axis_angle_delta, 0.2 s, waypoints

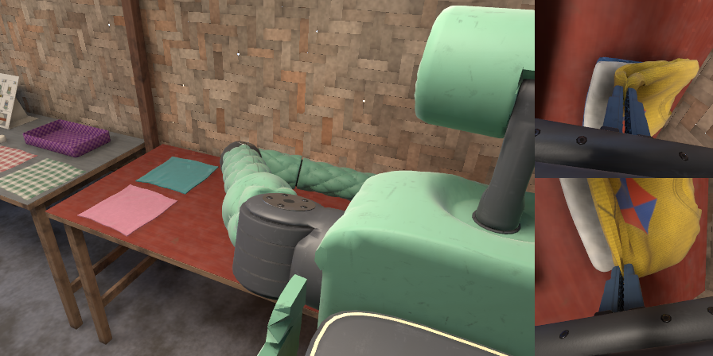R 784 -72 880, 50 8 -86, 86 1 50, 3. L 780 85 879, 51 -6 -86, 86 5 50, 5. Base. Camera -332 58 1644, 78 39 -49, 45 -89 0

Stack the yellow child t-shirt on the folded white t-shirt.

right position: -0.5 0.0 -1.5; rotation: 0.47 -0.67 -0.58 0.1; gripper: 0.2
left position: -0.5 0.0 -1.4; rotation: 0.17 -0.95 -0.27 0.1; gripper: 0.2
base: 0.0 0.0 0.0
